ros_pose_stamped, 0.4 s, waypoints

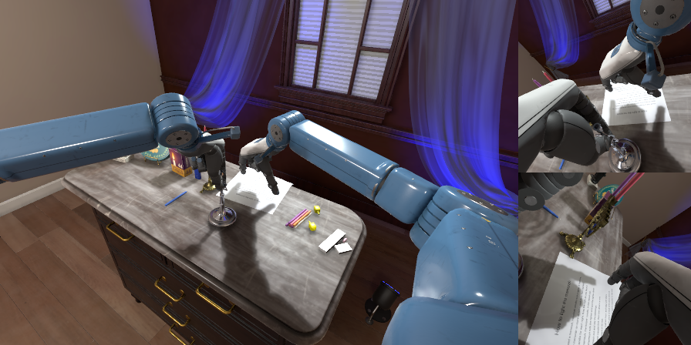R 876 -375 44, 10 -14 -98, 84 54 1, 100, tips 21 -16 175, 22 148 176, 9 62 105, -14 57 94, -30 55 84. L 741 -237 134, -3 -17 -99, -98 21 0, 0, tips 16 -65 173, 24 -74 176, 9 -64 89, -15 -61 79, -31 -59 72. Camera 129 -208 567, 82 -19 -54, -20 -98 3
right_pose: {position: {x: 0.8758, y: -0.3746, z: 0.0437}, orientation: {x: 0.479, y: 0.874, z: -0.039, w: 0.079}}
right_gripper: {position: 0.0997}
right_thumb: {thumb_x: 0.0214, thumb_y: -0.0158, thumb_z: 0.1752}
right_index: {index_x: 0.0218, index_y: 0.1482, index_z: 0.1759}
right_middle: {middle_x: 0.0090, middle_y: 0.0622, middle_z: 0.1053}
right_ring: {ring_x: -0.0138, ring_y: 0.0569, ring_z: 0.0938}
right_little: {little_x: -0.0305, little_y: 0.0553, little_z: 0.0845}
left_pose: {position: {x: 0.7410, y: -0.2367, z: 0.1341}, orientation: {x: 0.625, y: -0.776, z: 0.055, w: 0.065}}
left_gripper: {position: 0.0000}
left_thumb: {thumb_x: 0.0163, thumb_y: -0.0652, thumb_z: 0.1732}
left_index: {index_x: 0.0241, index_y: -0.0743, index_z: 0.1757}
left_middle: {middle_x: 0.0087, middle_y: -0.0637, middle_z: 0.0888}
left_ring: {ring_x: -0.0147, ring_y: -0.0606, ring_z: 0.0794}
left_little: {little_x: -0.0313, little_y: -0.0594, little_z: 0.0721}

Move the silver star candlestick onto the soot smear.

right_pose: {position: {x: 0.8763, y: -0.3747, z: 0.0445}, orientation: {x: 0.477, y: 0.874, z: -0.038, w: 0.080}}
right_gripper: {position: 0.0999}
right_thumb: {thumb_x: 0.0212, thumb_y: -0.0155, thumb_z: 0.1753}
right_index: {index_x: 0.0221, index_y: 0.1484, index_z: 0.1759}
right_middle: {middle_x: 0.0089, middle_y: 0.0622, middle_z: 0.1051}
right_ring: {ring_x: -0.0139, ring_y: 0.0573, ring_z: 0.0937}
right_little: {little_x: -0.0300, little_y: 0.0554, little_z: 0.0845}
left_pose: {position: {x: 0.7417, y: -0.2365, z: 0.1526}, orientation: {x: 0.625, y: -0.776, z: 0.055, w: 0.065}}
left_thumb: {thumb_x: 0.0163, thumb_y: -0.0712, thumb_z: 0.1712}
left_index: {index_x: 0.0251, index_y: -0.0672, index_z: 0.1736}
left_middle: {middle_x: 0.0086, middle_y: -0.0638, middle_z: 0.0889}
left_ring: {ring_x: -0.0150, ring_y: -0.0610, ring_z: 0.0789}
left_little: {little_x: -0.0307, little_y: -0.0594, little_z: 0.0722}
